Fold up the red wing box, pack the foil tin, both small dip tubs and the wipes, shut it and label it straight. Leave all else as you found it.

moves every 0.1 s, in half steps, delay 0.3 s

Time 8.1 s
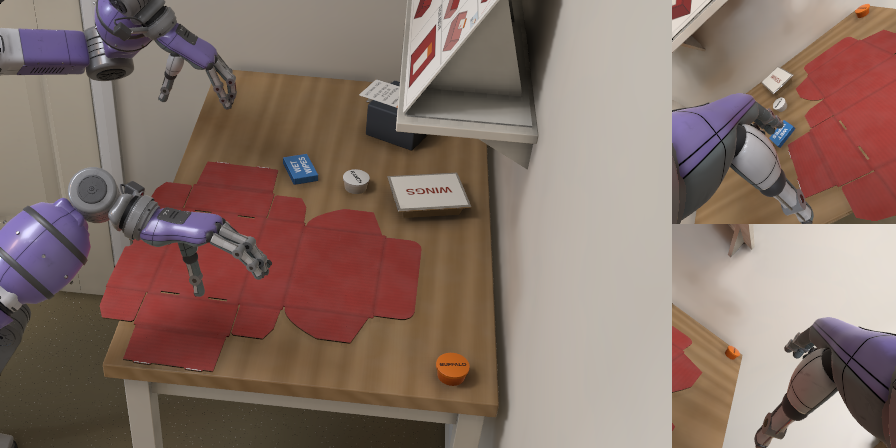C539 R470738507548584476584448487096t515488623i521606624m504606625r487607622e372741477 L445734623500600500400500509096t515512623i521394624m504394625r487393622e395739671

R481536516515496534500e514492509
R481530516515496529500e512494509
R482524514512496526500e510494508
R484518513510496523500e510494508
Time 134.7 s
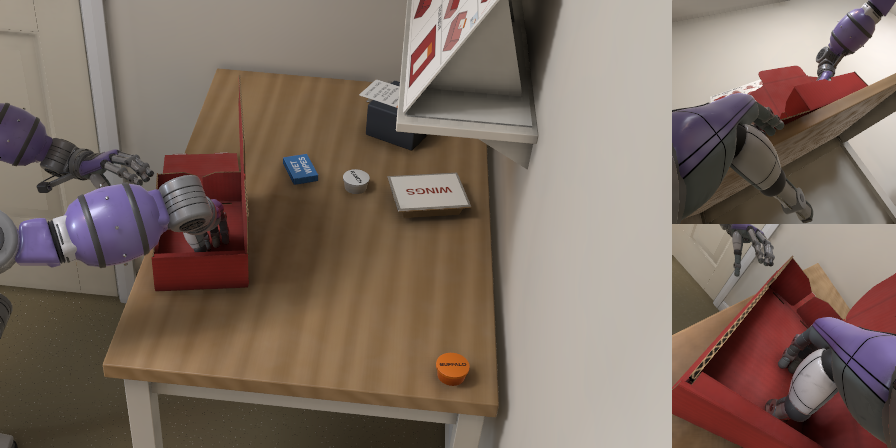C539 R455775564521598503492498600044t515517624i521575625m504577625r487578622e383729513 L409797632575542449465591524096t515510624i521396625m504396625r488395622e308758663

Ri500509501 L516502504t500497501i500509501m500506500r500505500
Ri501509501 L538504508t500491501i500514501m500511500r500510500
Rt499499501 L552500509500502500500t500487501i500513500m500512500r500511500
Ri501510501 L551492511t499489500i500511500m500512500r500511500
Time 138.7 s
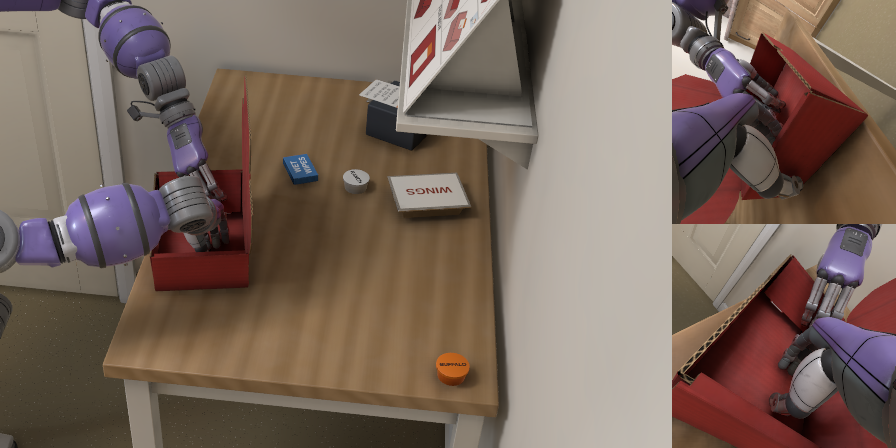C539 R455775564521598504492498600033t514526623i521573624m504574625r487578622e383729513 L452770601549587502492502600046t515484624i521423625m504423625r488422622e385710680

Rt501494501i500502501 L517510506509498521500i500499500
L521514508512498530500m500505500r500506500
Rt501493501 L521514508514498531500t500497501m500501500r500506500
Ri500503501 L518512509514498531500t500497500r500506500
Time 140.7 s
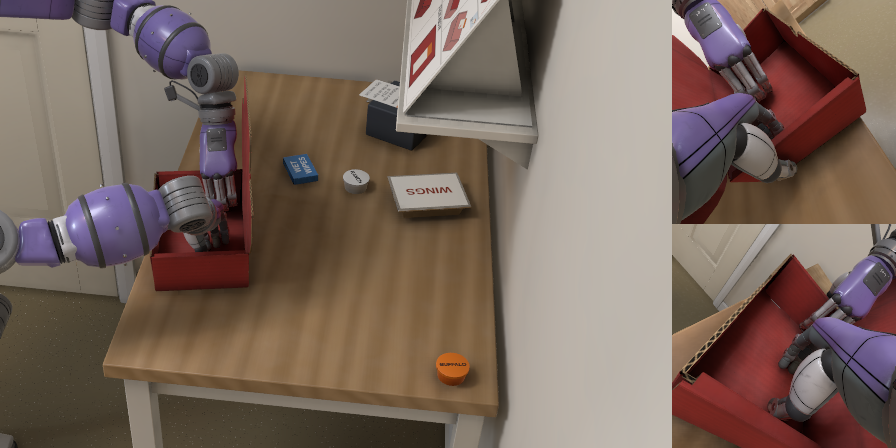C539 R455775564521598503492498600041t514519624i521574624m504576625r487578622e383729513 L455772605508598519493481598028t515464625i521420626m504423626r487427622e396707664

Lt500494498i500506500
Lt501493497i500506499m501504499
L502508507501500496500t501492497i500507499m501505499
L500506511498500489500t501491497
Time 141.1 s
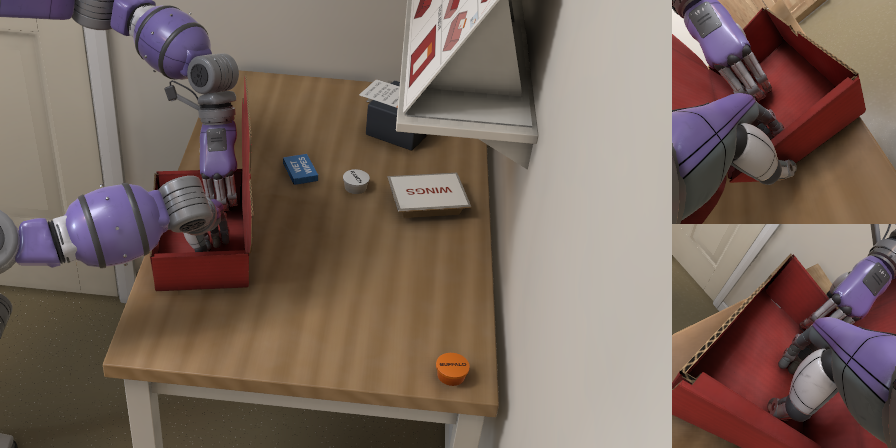C539 R455775564521598503492498600041t514519624i521574624m504576625r487578622e383729513 L455773605508598519493481598026t515463624i521422625m503423625r487428621e396707664

L500506513496500483500t501490497i499508499
L499506515496500481500t501490497i499509499m500506499
L500504517497502480500t501490497i500511499m500507499r501504499
L500504517495502479500i500512498m500508498
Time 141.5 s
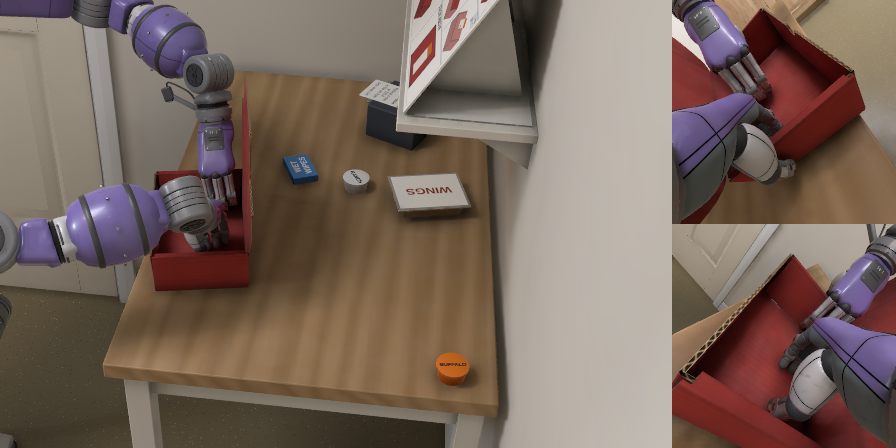C539 R455775564521598503492498600041t514520624i521575624m504576625r487578622e383729513 L455773605514598518492483598024t515462623i521421625m504423625r487427621e395707666

L500502517495500479500t502490496i500513498m500509498
L500502517495500479500t502490496i499514498m500509498
L501502515496500483500t502490496i499515498m500509498r500504499
Lr500505499
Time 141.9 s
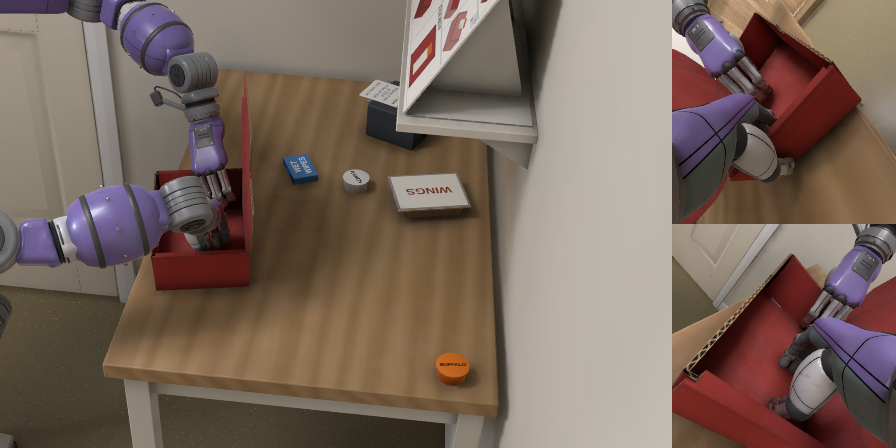C539 R455775564521598504492498600041t513521624i521576625m504576625r487578622e383729513 L455773607528595513492488599022t515459623i521421625m504423625r488427621e391708673

Lt502491497i499514498m500509498
Lt502491496i499514497r500505499
Lt502490496i499514497m500509497r500505499
Lt502489495i499515497r500505499
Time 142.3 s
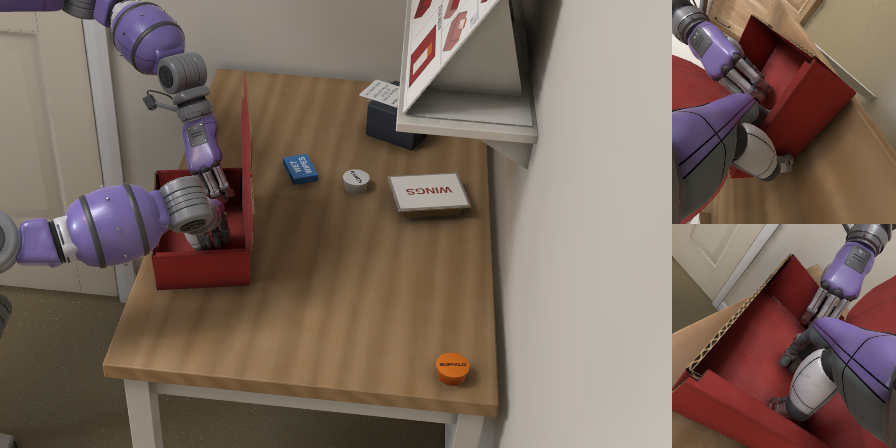C539 R455775564521598504492498600041t513521624i521577625m504576625r487578622e383729513 L454773608536593511492491599015t515455621i521425625m504426625r488429621e387708677

Lt502488495i499514497m501508497r500505499
Lt502488495i499513497r501505499
Lt502488495m500506499r501505499
L504500501499500491500t502487494i500513496m500507498
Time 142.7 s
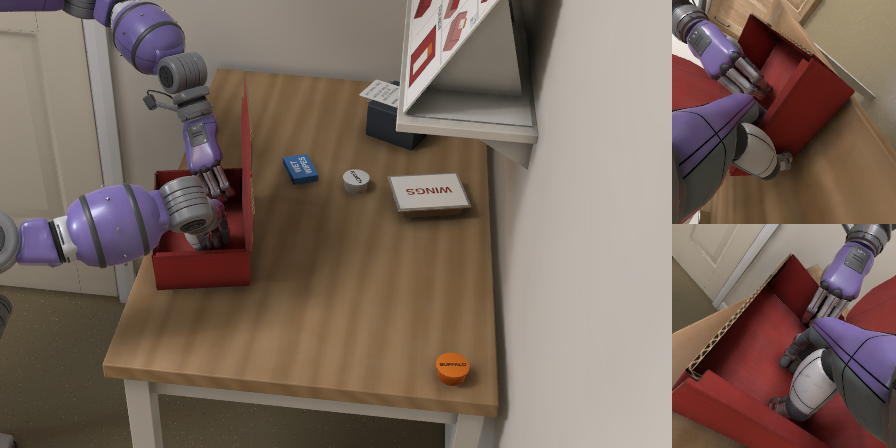C539 R455775564521598504492498600041t513520624i521577625m504576625r487578622e383729513 L455773609536593511491491599006t515452620i521431624m504431624r487432621e387708678

L502502501502500477500r500505499
L501502498501500468500t502489495i500511497m500506498
L501504498500500466500t502491497i499510498m500505499
L501504496500502466500t501492497i499508498e478516518
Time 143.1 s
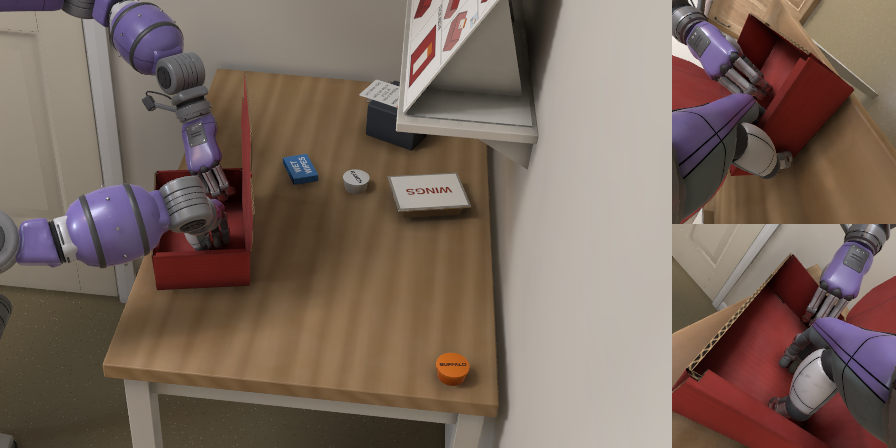C539 R455775564521598504492498600041t513521624i521577625m504576625r487578622e383729513 L455773609540591512491491599004t516452621i521432624m504432624r488434621e387708678

L501502496500502472500t501492497
L501504496500500478500
L503504497500500487500e483528504
L503506499502502490500i499506499m500503499
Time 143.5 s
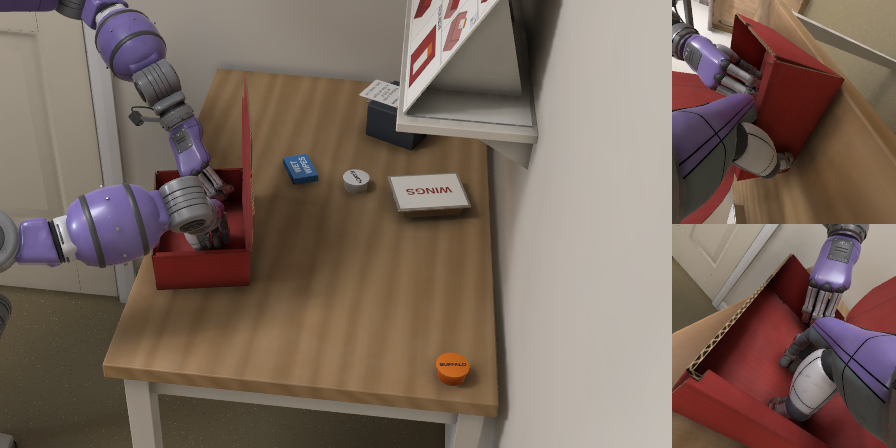C539 R455775564521598504492498600041t513520624i520577625m504576625r487578622e383729513 L455773608560579513490492599005t516453622i521433624m504433624r488435621e383711682

L503508499500502489500
L503510499500500489500t499491497e484528503
L501512498500502489500e482532502
L501514498502502488500t498490496r500502500e482528502
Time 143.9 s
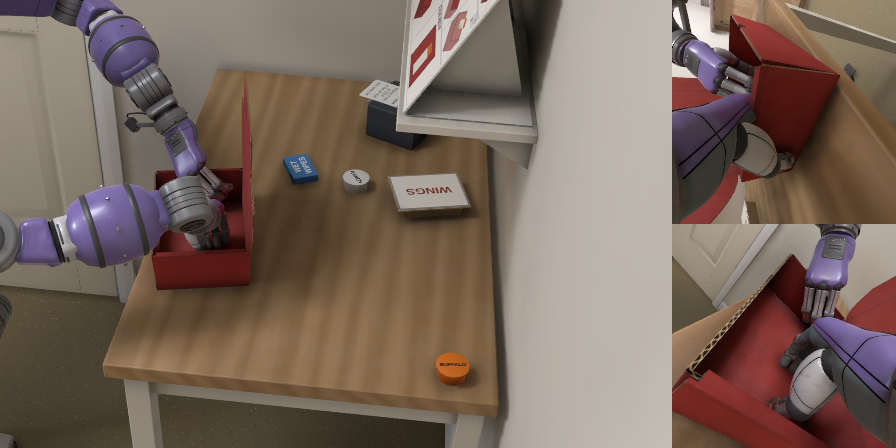C539 R455775564521598504492498600041t513521624i520577625m504576625r487578622e383729513 L455773608566574513489492599005t517454622i521434624m504434624r488436620e380715683

L500516500503502486500t498489495m500503499e481530499
L500518500501502485500e478532500
L500520500502502484500t500484493r500501500e478534500
Le478532500
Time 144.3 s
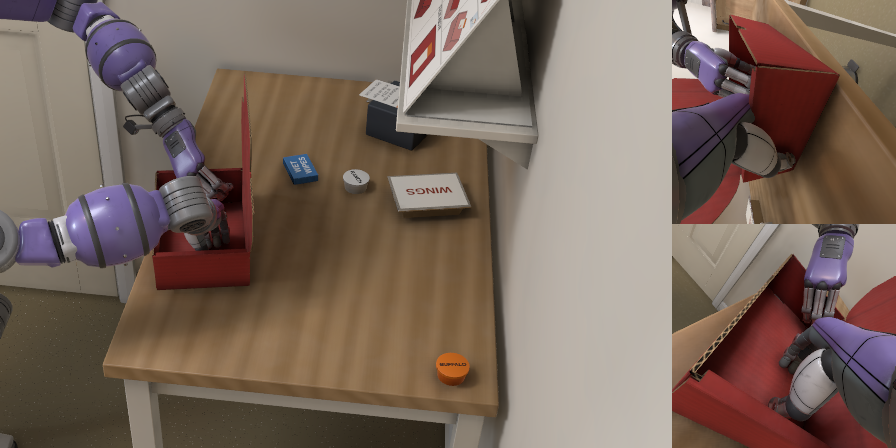C539 R455775564521598504492498600041t513520624i520577625m504576625r487578622e383729513 L455773608568572514488492599005t517455623i521434624m504435624r488436621e378719683

hold
hold
hold
L501514498503502497500t501476488i500511497m500505499r500503499
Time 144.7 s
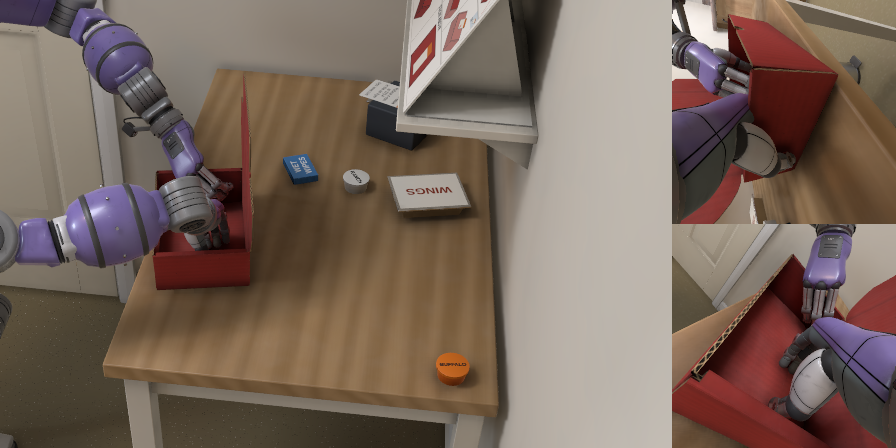C539 R455775564521598504492498600041t513521624i520577625m504576625r487578622e383729513 L455773608570570514487492599005t518455623i520435624m504435624r488436621e376722683

L500510496504500506500t502472485i500513496m500506498r500504499e498514493
L500504494502498507500t502471484i500514495m500507497
R498526493 L500500494501498509500i500515495
R497506492 L498500493
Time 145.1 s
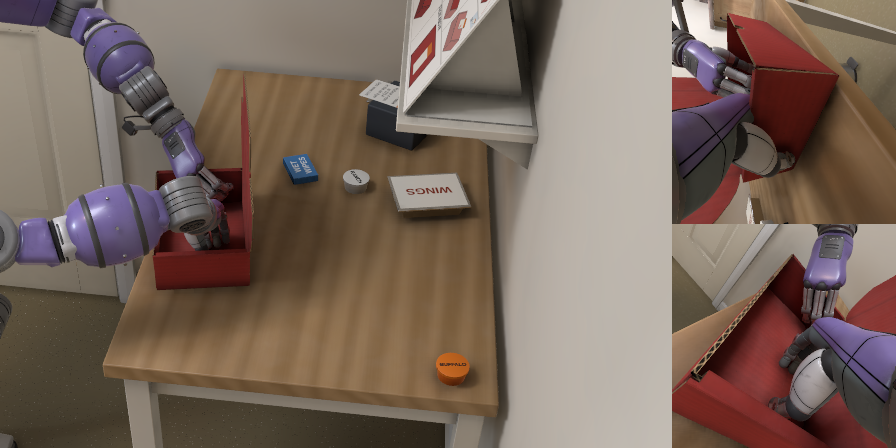C539 R455775564521598504492498600041t513520624i520577625m504576625r487578622e383729513 L455773608567572516487491599004t517454623i521434624m504435624r488436621e377722682

R493484491 L498502493499500502500m501507498
R488456491496502505500 Lt503471484
R486434491498506510500t500498500m500501500
R483430487500512517500
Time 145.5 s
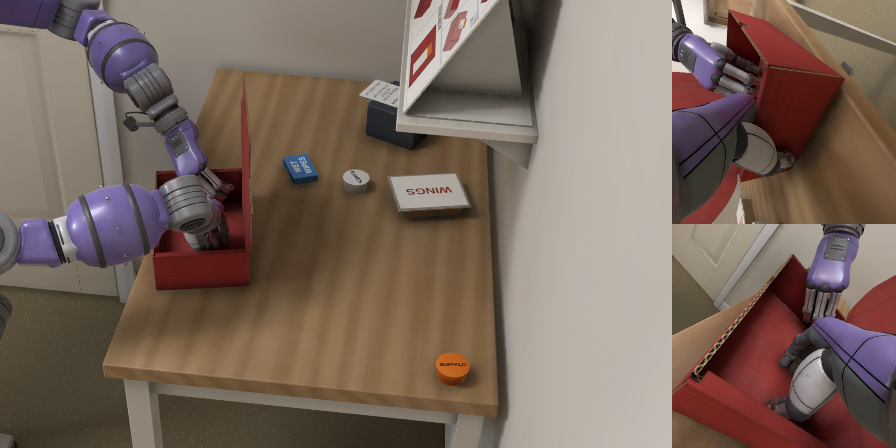C539 R455775564520598503492499600043t515519624i521577625m504576625r487578622e383729513 L455773608563576517486489598004t517453623i521435624m504435624r487436621e378722681

R489458489499510515500t500499500
hold
hold
R500500500 L500500500
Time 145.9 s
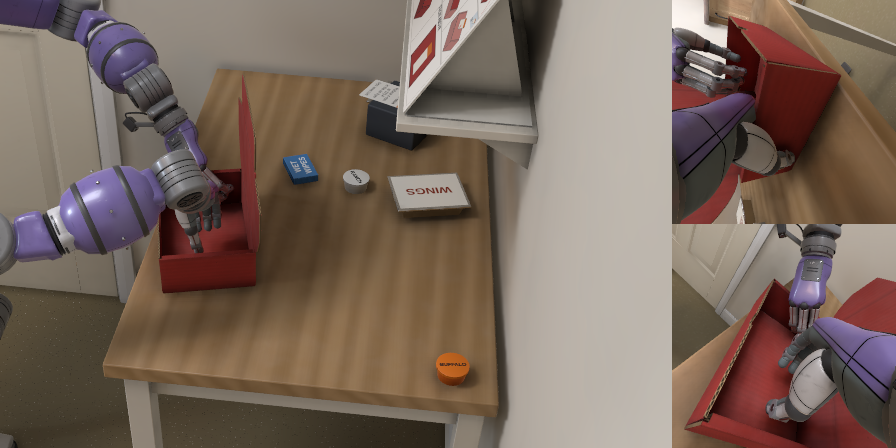C539 R451762561512599501498500600045t515517624i521576625m504577625r487578622e383726509 L455773607563576517486489598003t518453623i521434624m504435624r487436621e378722680

hold
hold
hold
hold
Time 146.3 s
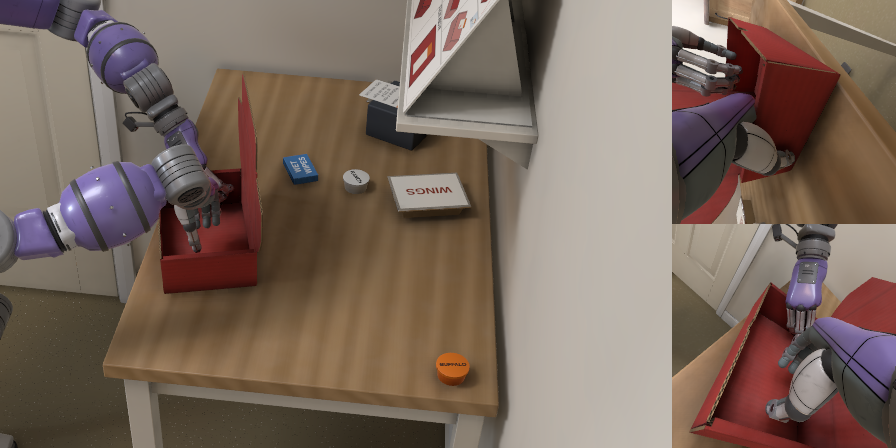C539 R451761561511599500499500600045t515517624i521576625m504577625r487578622e384725509 L455773607562576517486489598003t518452623i521434625m504435624r488436621e378722681

R495488496500504504500 L501502498
R489472489500508511500 L500504496
R481458471501516513500 L501504485500504500500
R473458453504526512500 L504504474500510500500
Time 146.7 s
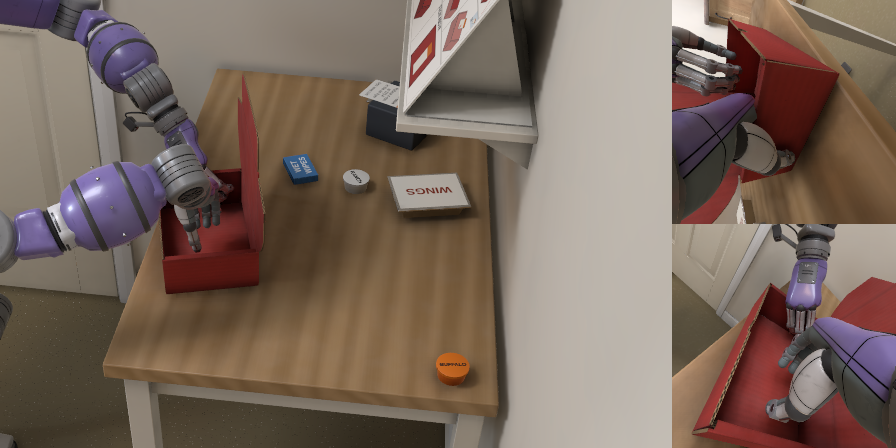C539 R451761561510599500499500600045t515517624i521576625m504577625r487578622e384725509 L455773607563576517486489598003t518452623i521433625m504435624r488436621e378722681

R472468438506530507500 L503504465500512500500
R473480430508532501500 L503504463500512500500
R471486429508532497500 L503504463500512500500
R471488429508532497500 L503504465499512502500
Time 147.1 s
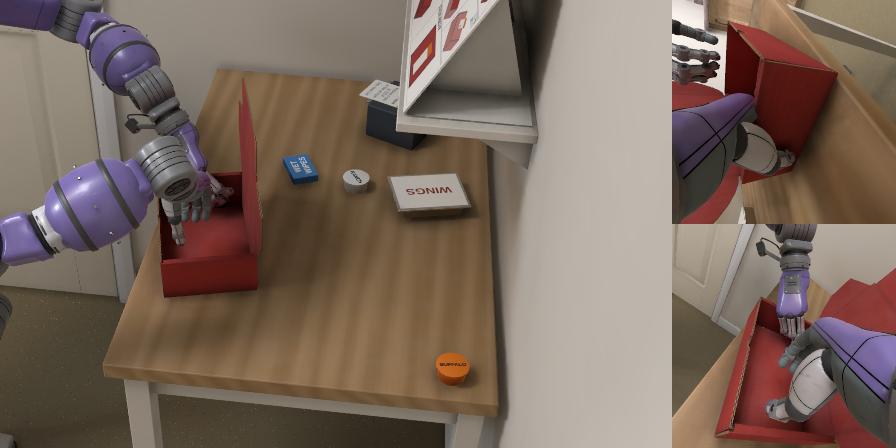C539 R446752553502600501515499599045t515517624i521576625m504577625r487578622e381724502 L455773604564576515490489599003t518453623i521434624m504435624r488437621e379723679

R474488428508532497500 L503504465499512502500
R473488426508532497500 L503504463498512499500e519496479
R472488427508532497500 L503504465498512499500
R472488427506534496500 L503504469500510500500
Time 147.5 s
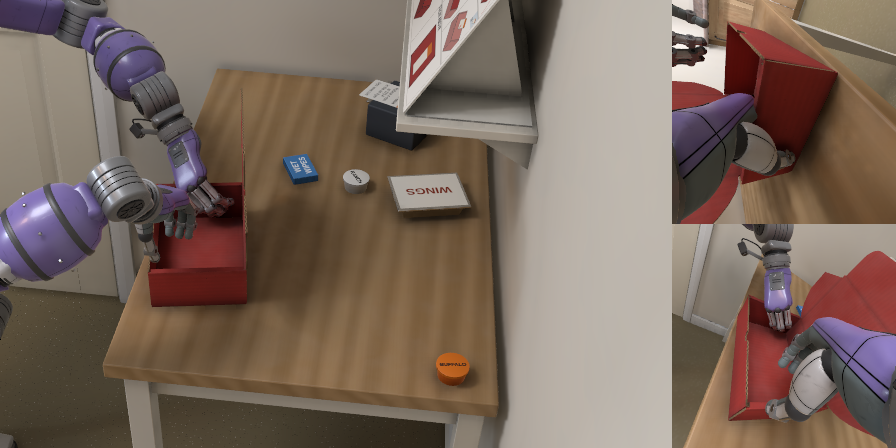C539 R440748538505600506538492592045t515517624i521576625m504577625r487578622e369727488 L456773597564576509499489599003t518453623i521434624m504435624r488437621e383723675

R471486429505534498500 L501504481500506500500
R473486430507532498500
R473488430508532497500e426474457
R473490430508530497500
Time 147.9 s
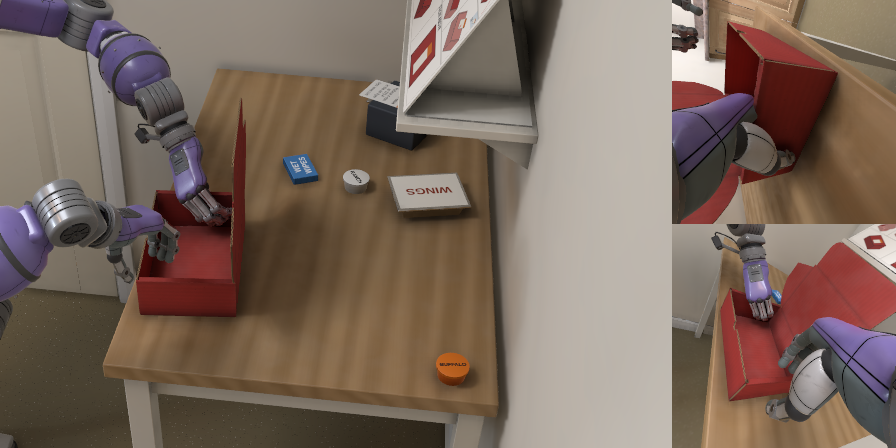C539 R434745522511599509560486579045t515517624i521576625m504577625r487578622e354727475 L457773590565576505506489599003t518453623i521434625m504435624r488437621e386722671

R477490442505526498500
R484492458503520499500
R491496478503510499500
R498500493 Lt501473484i499517494
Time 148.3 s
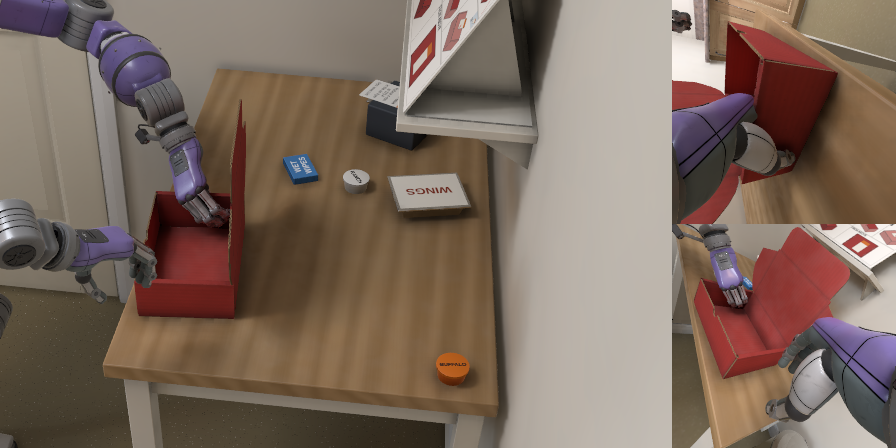C539 R428742506516598512576480561045t515517624i521576625m504577625r487578622e338722466 L457773590565576504506489599003t518453623i521434625m504435624r488437621e386722670

hold
hold
L501502498 B501500500
B507501500
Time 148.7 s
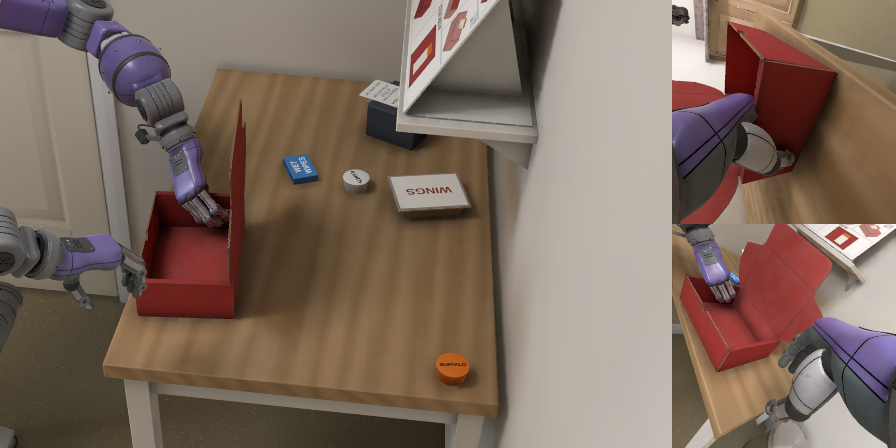C539 R427741502517598512580479556045t515517624i521576625m504577625r487578622e332719463 L457773590565576504506489599003t518453623i520434624m504435624r488437621e386722670

B519503500
B532505500
L506504500 B544507500
B553509500
B558509499
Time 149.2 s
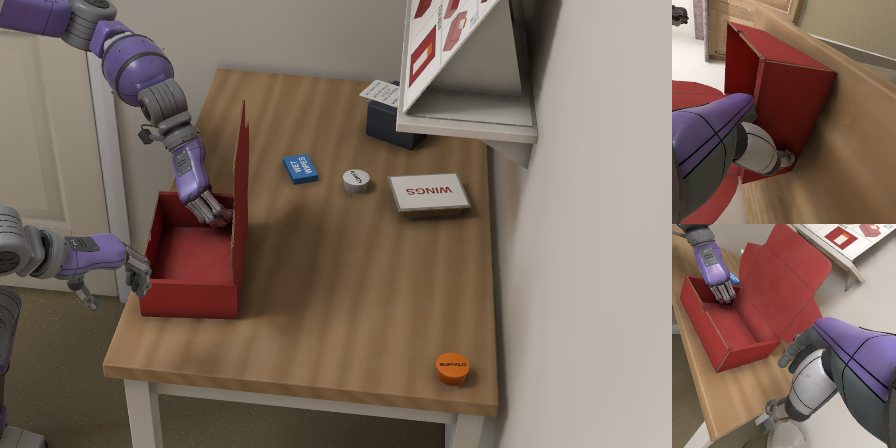C539 R430741502518598512580479556045t515517624i521576625m504577625r487578622e335719463 L460773590565576504507489599003t518452623i520434624m504435624r488437621e390722670

B561510499
B558510500
B553509500
B545507500
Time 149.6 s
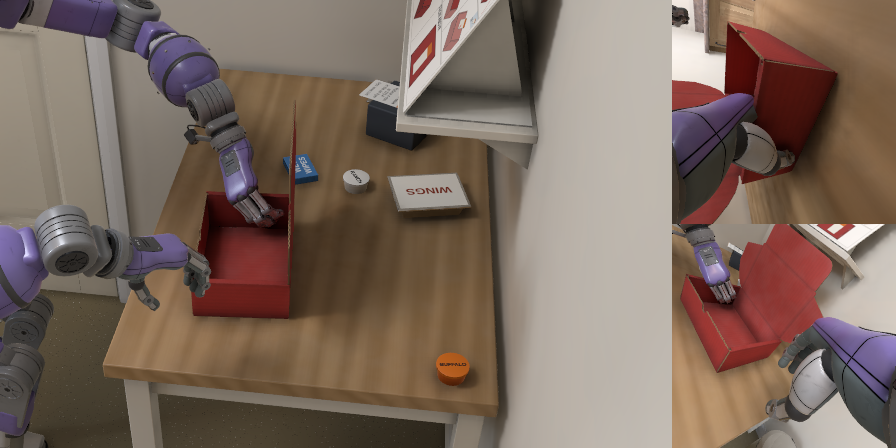C539 R452741504517598512580479556045t515517624i521576625m504577625r487578622e358719465 L483773591565576504507489599003t518452623i520434624m504435624r488437621e413722672

B535505500
B522503500
hold
hold
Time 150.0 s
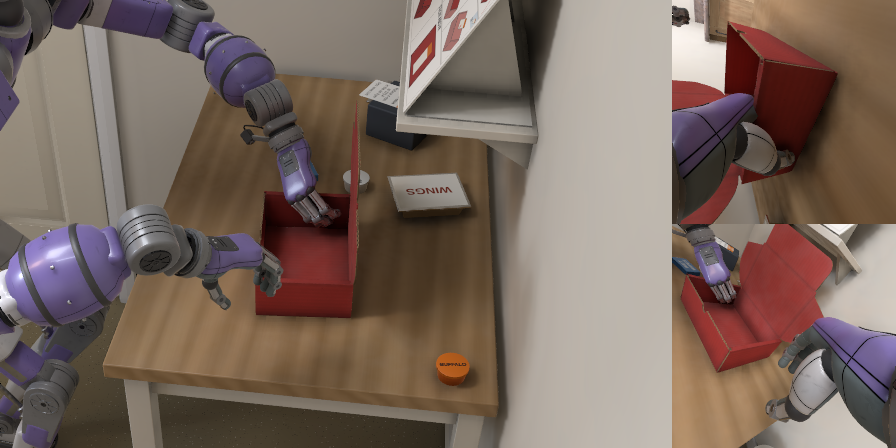C539 R477742506517598512580479556045t515517624i521576625m504577625r487578622e381719466 L507773593565576504507489599003t518452623i520434624m504435624r488437621e437722673

hold
hold
hold
hold
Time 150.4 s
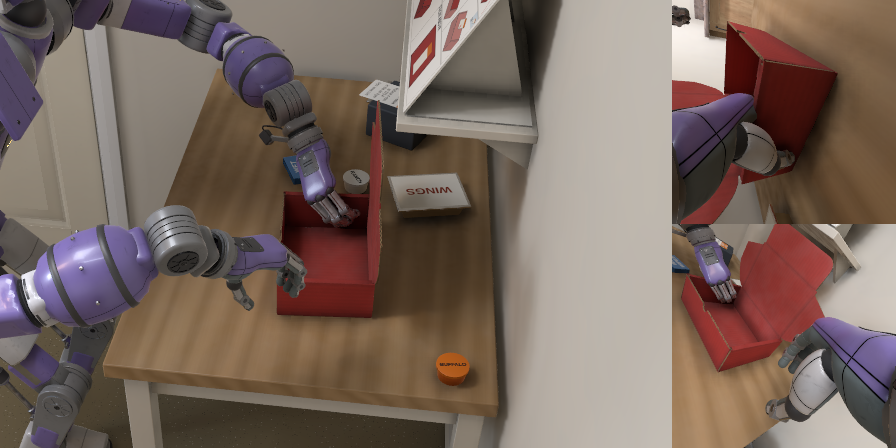C539 R482742506517598512580479556045t515517624i521576625m504577625r487578622e387719467 L513773593565576504507489599003t518452623i520434624m504435624r488437621e442722674

hold
L500500500
L497500501 B501500500
L491500501 B504500500
L486500503 B507499500
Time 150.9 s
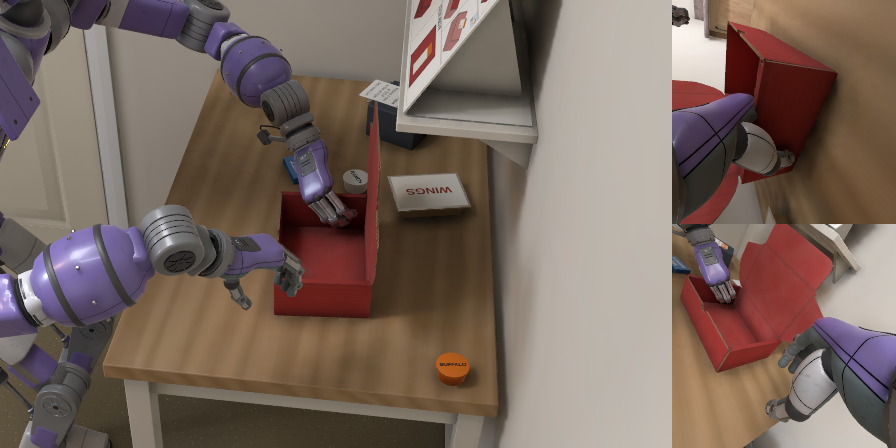C539 R482742506517598512580479556045t515517624i521576625m504577625r487578622e387719467 L512773593565576504507489599003t518452623i520434624m504435624r488437621e442722674

L483500504 B509499501
L480502503 B511499501
L475500503 B513498500
L473500505 B514498500
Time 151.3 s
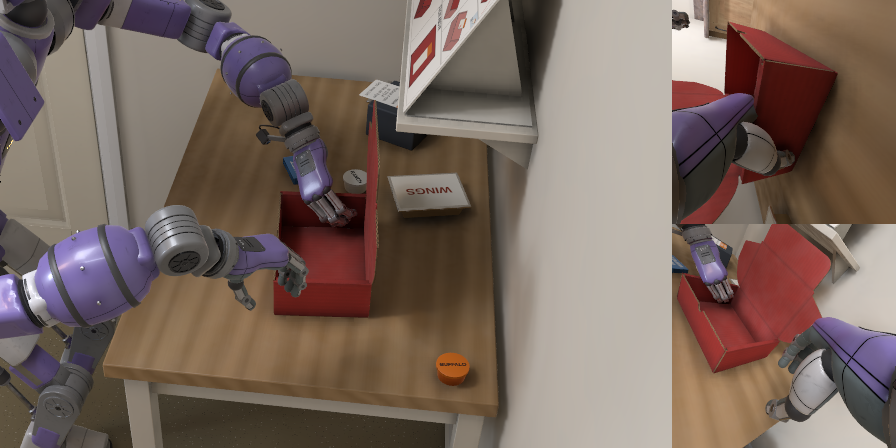C539 R484742505517598512580479556045t515517624i521576625m504577625r487578622e388719466 L512773593565576504507489599003t518452623i520434624m504435624r488437621e443723674

L473500505 B515498501
L473500505 B514499501
L474500505 B513499500
L475500503 B512499500
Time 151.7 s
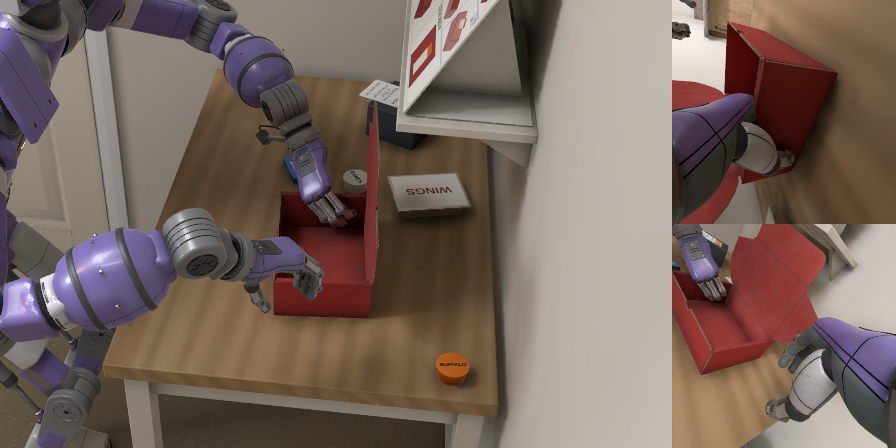C539 R490742504517598512580479556045t515517624i521576625m504577625r487578622e394719465 L512773593565576504507489599003t518452623i520434624m504435624r488437621e445724676

L480500503e494496511 B510499500
L484500503 B508499501
L490500503 B506499501
hold
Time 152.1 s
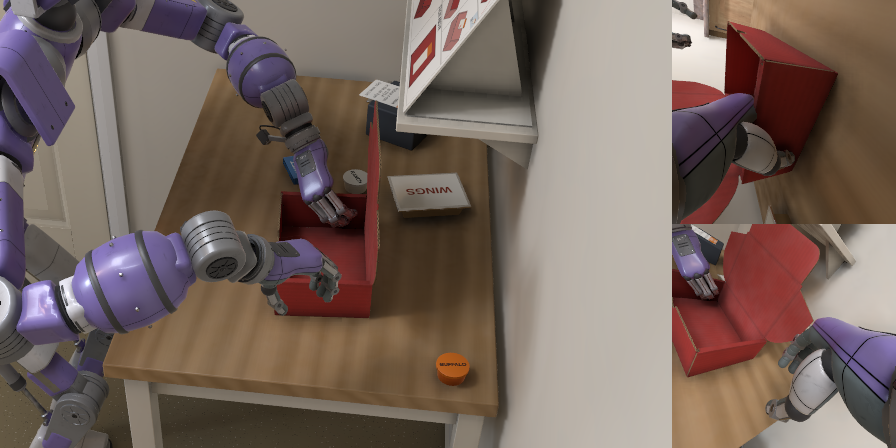C539 R496742503517598512580479556045t515517624i521576625m504577625r487578622e400719464 L512773593565576504506489599003t518452623i520434624m504435624r488437621e448725678

hold
hold
Lt500482491i500511496m500505498r500502500
Lt500496498i500503499m500501499r500501500
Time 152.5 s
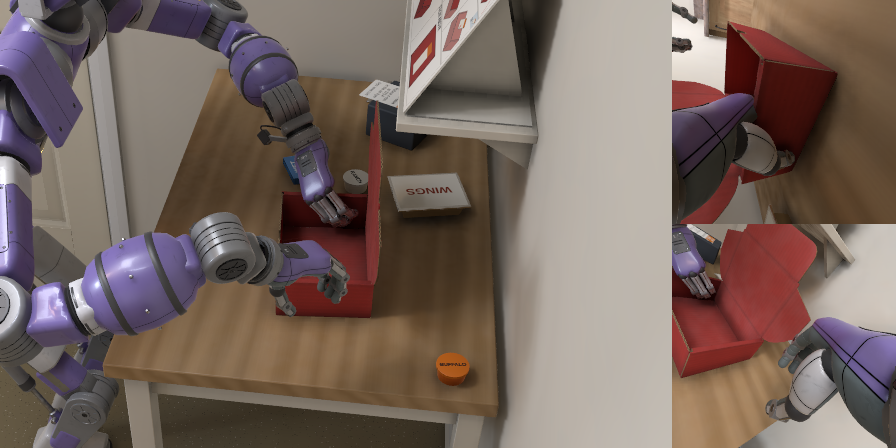C539 R498742503517598512580479556045t515517624i521576625m504577625r487578622e403719464 L513773593565576504506489599003t518452623i520434624m504435624r488437621e450724679

Lt500501500i500499500m500499500r500499500
Lt500501500i500499500m500499500r500498500
Lt500501500i500498500m500498500r500497500
L500500500t500502499i500498500m500497500r500497500
Lt499511500i500493500m500493500r500493500
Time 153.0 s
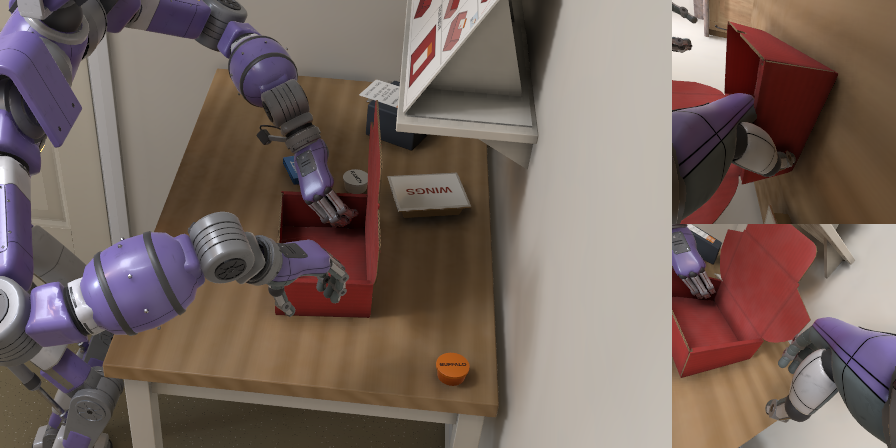C539 R498742503517598512580479556045t515517624i521576625m504577625r487578622e403719464 L512773593565576504506489599007t518455623i520432624m504434624r487436621e449724679

Lt498525501i500487501m500488501r500488500
Lt498527502i501483501m500484501r500487500
Lt498525501i501482501m500482501r500485501
Lt499520500i501483500m500482500r500482500
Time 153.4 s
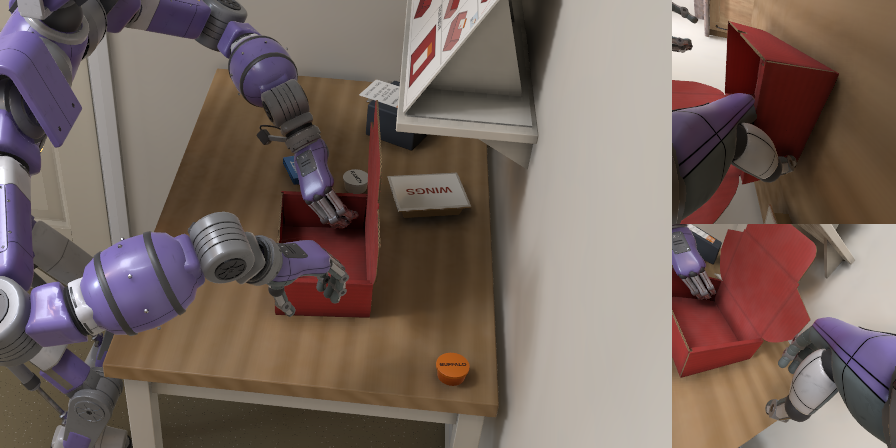C539 R498742503517598512580479556045t515517624i521576625m504577625r487578622e403719464 L512773593565576504506489599020t517462623i520427625m504428624r487430621e449724679

Lt499519500i500486500m500482500r500481500
Lt500517499i500484495m500483498r500483499
Lt500517498i500483492m500483495r500484497
Lt500517495i500482490m500486493r500486495
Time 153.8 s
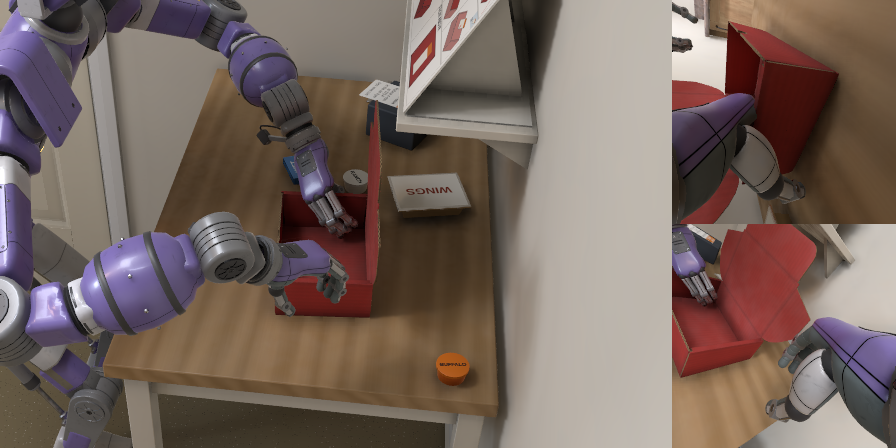C539 R498742503517598512580479556045t515517624i521576625m504577625r487578622e403719464 L512773593565576504506489599075t515494625i521403626m504405625r487408622e449724679

Lt500515493i500484489m500484490r500486493
Lt499511493m500490493r500490494
Lt499505496i500497497m500496497r500495497
Li500502502m500502502r501500500
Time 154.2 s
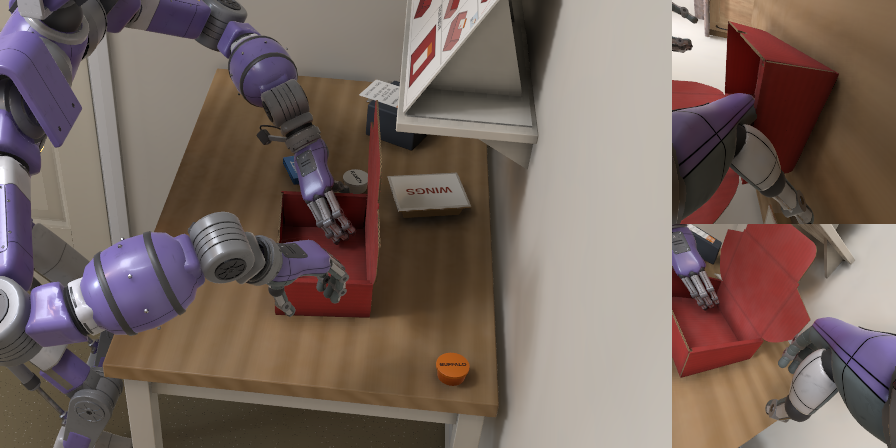C539 R498742503517598512580479556045t515517624i521576625m504577625r487578622e403719464 L512773593565576504506489599096t515517621i521381616m504384619r487387618e449724679

Lt501501499i500504503m500504503r500501501
Li500504504m500504503
Li500504503
Li500503503
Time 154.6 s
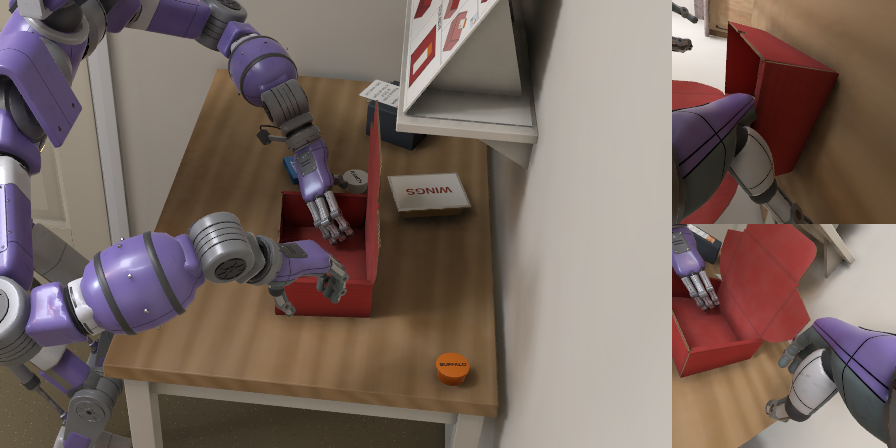C539 R498742503517598512580479556045t515517624i521576625m504577625r487578622e403719464 L512773593565576504506489599096t514524616i521377613m504378616r488381614e449724679

hold
L500494500
L500478500i500501500
L496458500
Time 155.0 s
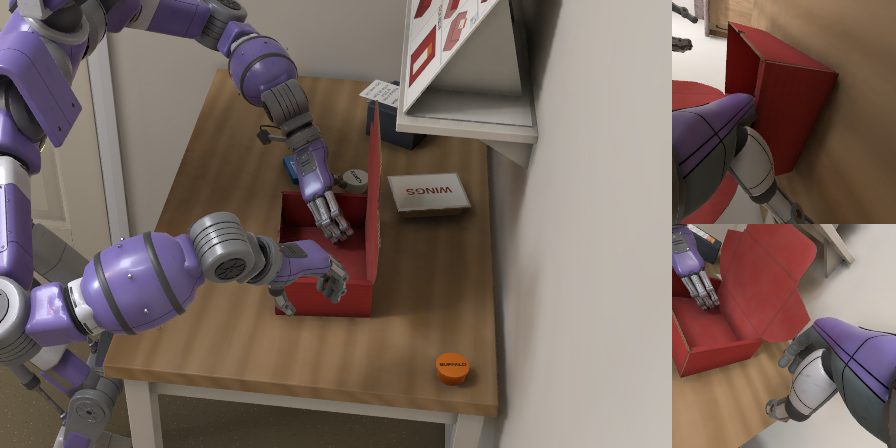C539 R498742503517598512580479556045t515517624i521576625m504577625r487578622e403719464 L512773593565576504506489599096t515524616i521381617m504381618r487381615e449724679

L487442501499498502500
L479434505500498506500e505468515
L474430512499496508500e503460520
L481440529498494510500
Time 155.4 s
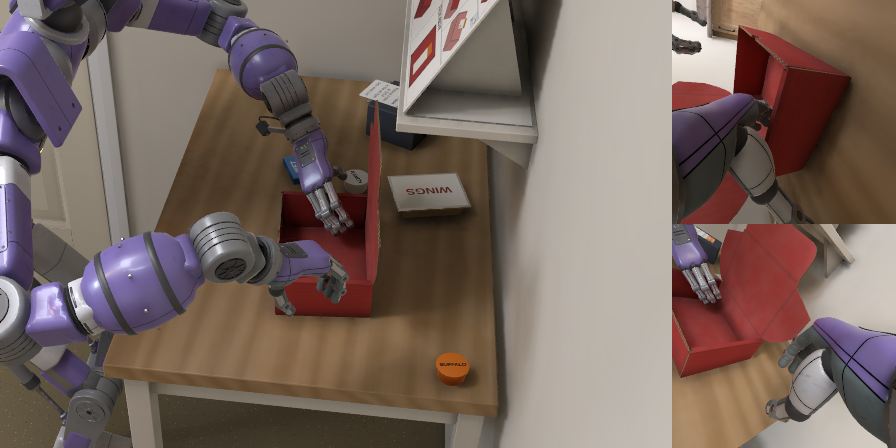C539 R498742503517598512580479556045t515517624i521576625m504577625r487578622e403719464 L512766593565576504506489599096t515524616i521382617m504381618r487381615e450722680

L502468563496492516500
L524496590494490521500
L535510599492488522500
L543516595493486523500
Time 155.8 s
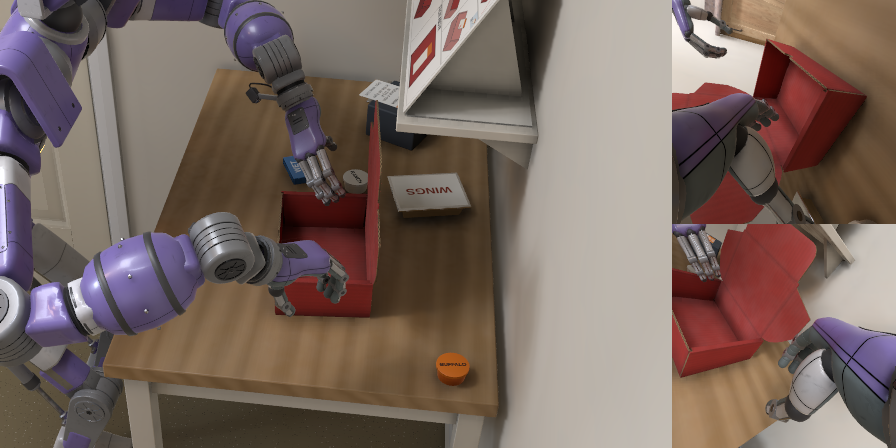C539 R498742503517598512580479556045t515517624i521576625m504577625r487578622e403719464 L507753598560580505503491600096t515524616i521382617m504381618r487381615e450715684

L555522581493486523500
L568526558493488523500
L579526517495490519500e549510454
L582524480496490516500
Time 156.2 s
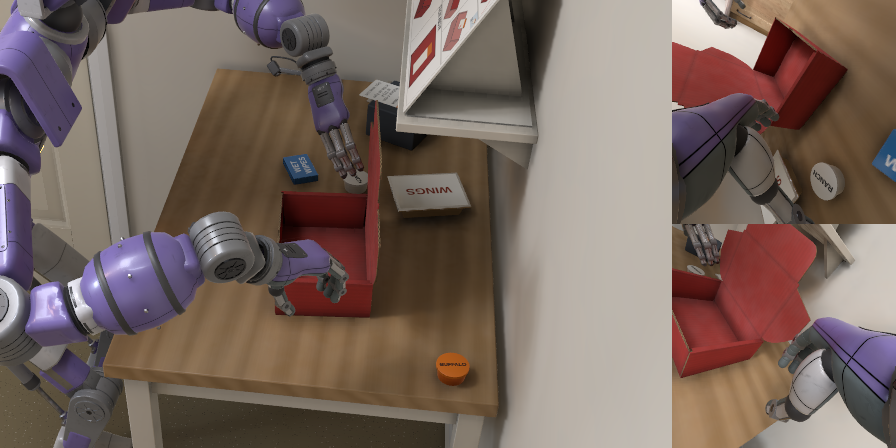C539 R498742503517598512580479556045t515517624i521576625m504577625r487578622e403719464 L515755619545589506495496600096t515524616i521382617m504381618r487381615e443710692

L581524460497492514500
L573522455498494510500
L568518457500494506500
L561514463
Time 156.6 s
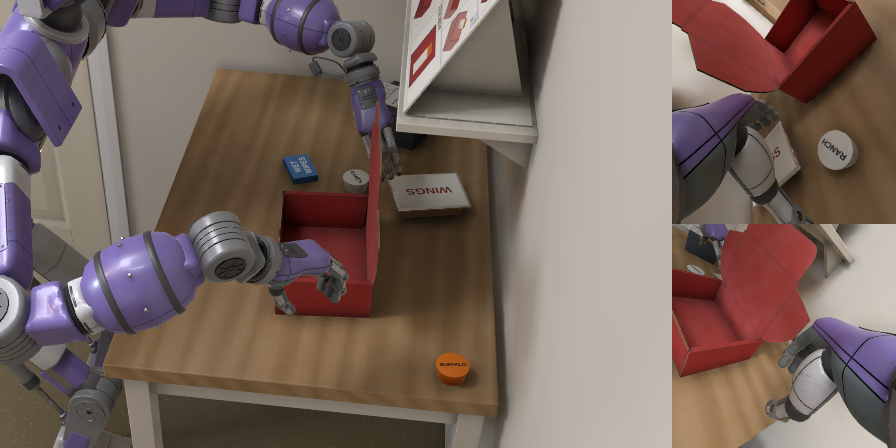C539 R498742503517598512580479556045t515517624i521576625m504577625r487578622e403719464 L531761621531595504488500599096t515524616i521382617m504381618r487381615e452712683

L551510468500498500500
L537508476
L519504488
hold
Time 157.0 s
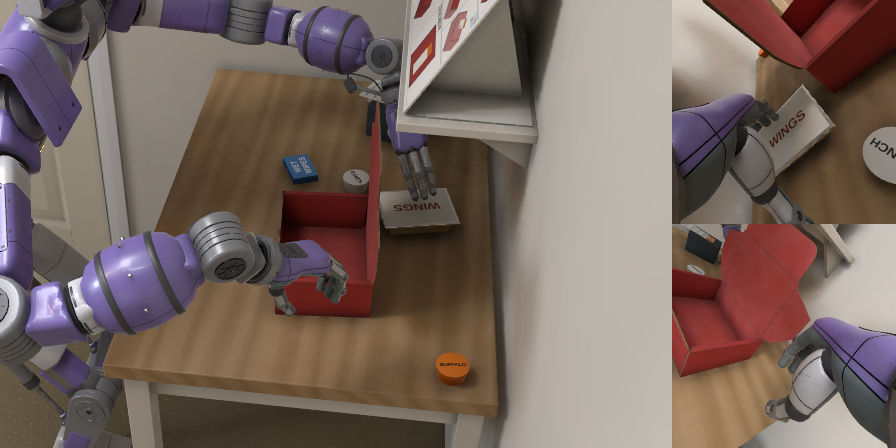C539 R498742503517598512580479556045t515517624i521576625m504577625r487578622e403719464 L545765612526597504485500599096t515524616i521382617m504381618r487381615e464714665

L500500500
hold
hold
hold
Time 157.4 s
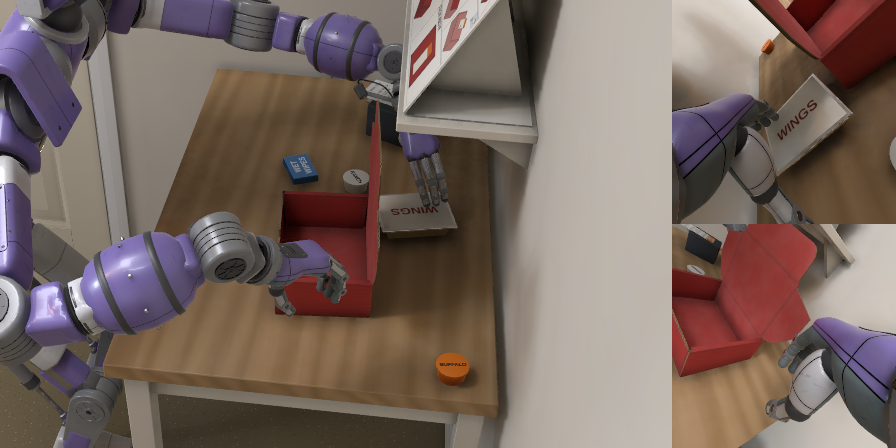C539 R498742503517598512580479556045t515517624i521576625m504577625r487578622e403719464 L549766610526597504484500599096t515524616i521382617m504381618r487381615e468713658

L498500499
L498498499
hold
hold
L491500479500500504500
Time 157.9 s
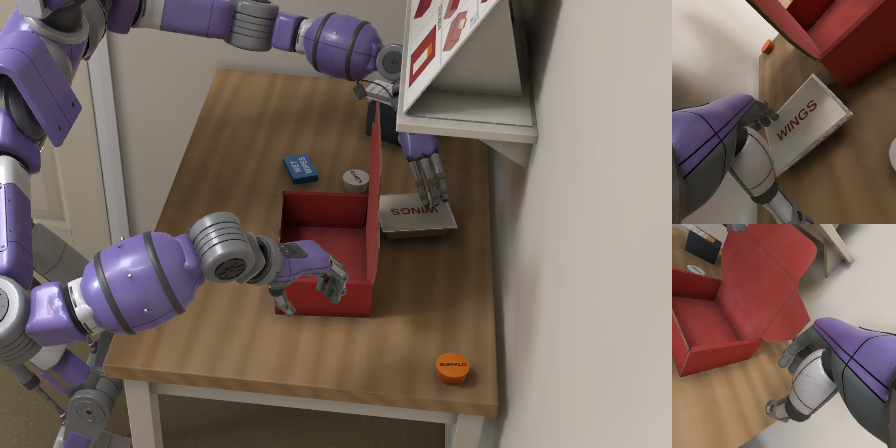C539 R498742503517598512580479556045t515517624i521576625m504577625r487578622e403719464 L549766610526596504484500599096t515524616i521382617m504381618r487381615e467713658

L480500456499500508500
L479500443498500510500
L480502445498500510500
L482510457499500508500
L489520472500500506500
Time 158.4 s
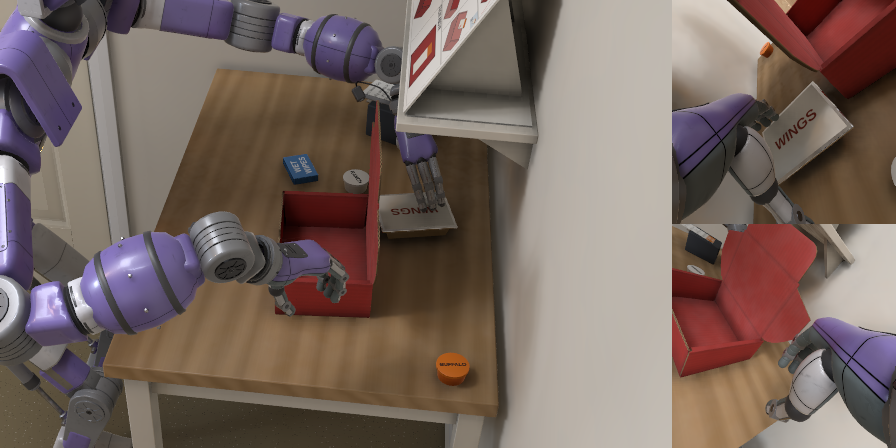C539 R498742503517598512580479556045t515517624i521576625m504577625r487578622e403719464 L546766605523597504484500599096t515524616i521382617m504381618r487381615e468713657

L495530485
L499534497
L500534500
L500528500
